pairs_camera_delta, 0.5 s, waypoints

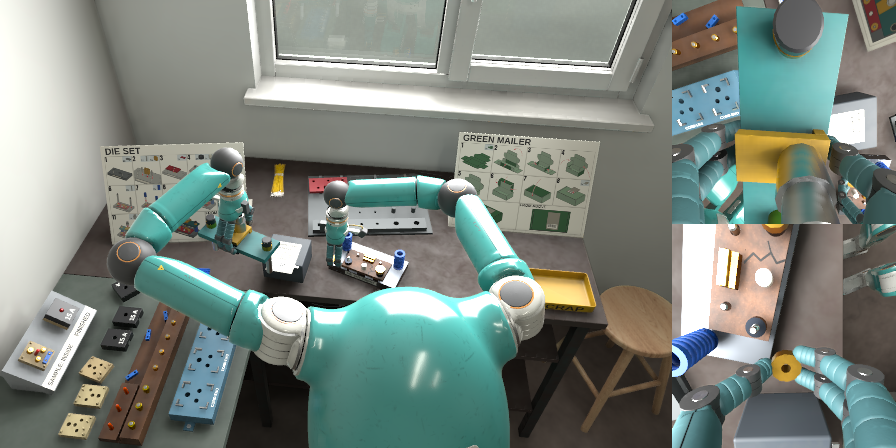R 1 95 1558, -1 73 69, -18 68 -71, 16, tips 0 -17 145, 12 16 146, -12 16 147. L -247 34 1389, -1 72 70, 44 -62 65, 65, tips 0 41 145, 12 -41 146, -12 -41 146. Base. Camera 1979, 1 -72 -69

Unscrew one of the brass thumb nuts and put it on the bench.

R: position x=-8 y=+29 z=+19 rotation rx=-0.6 ry=+39.8 rz=+38.1 grip=-15 thumb thumb_x=+0 thumb_y=+16 thumb_z=-7 index index_x=+0 index_y=-13 index_z=-5 middle middle_x=+0 middle_y=-13 middle_z=-5 | L: position x=+0 y=-3 z=-4 rotation rx=+0.1 ry=+0.0 rz=+0.0 grip=-15 thumb thumb_x=+0 thumb_y=-47 thumb_z=-19 index index_x=+0 index_y=+40 index_z=-11 middle middle_x=+0 middle_y=+41 middle_z=-12 | base forward=+0 left=+0 turn_left=+0.0
